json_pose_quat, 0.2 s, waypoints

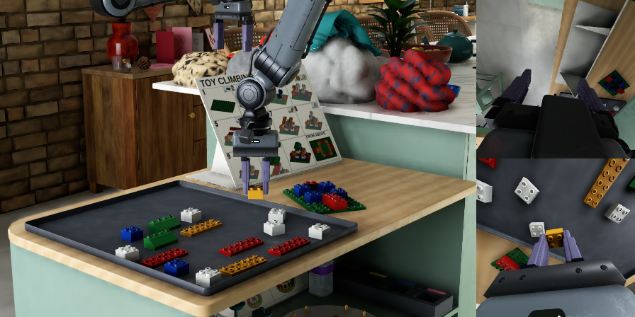R 164 -301 77, 0 0 -100, -63 77 0, 30. L 546 118 326, 0 0 -100, 0 -100 0, 94. Base. Camera -1076 -1389 540, 72 66 -24, 68 -74 0
{"right": {"position": [0.164, -0.301, 0.077], "rotation": [0.001, -0.336, 0.942, -0.001], "gripper": 0.030}, "left": {"position": [0.546, 0.118, 0.326], "rotation": [0.000, -1.000, 0.000, 0.000], "gripper": 0.094}, "base": [0.000, 0.000, 0.000]}

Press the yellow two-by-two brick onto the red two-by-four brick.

{"right": {"position": [0.213, -0.316, 0.077], "rotation": [0.001, -0.380, 0.925, -0.001], "gripper": 0.021}}
